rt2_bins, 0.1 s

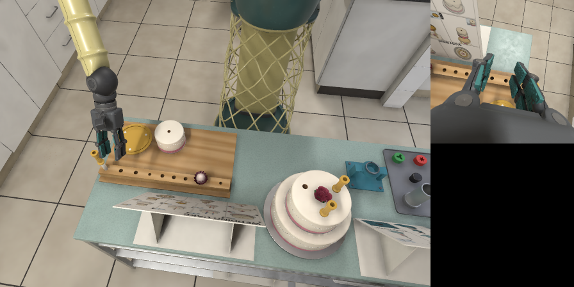R 789 -468 218, 53 6 -84, -4 -100 -9, 44. Camera 1182 -50 991, -53 -10 -84, -18 98 -1

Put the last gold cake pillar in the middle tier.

0 129 118 127 127 133 124 155
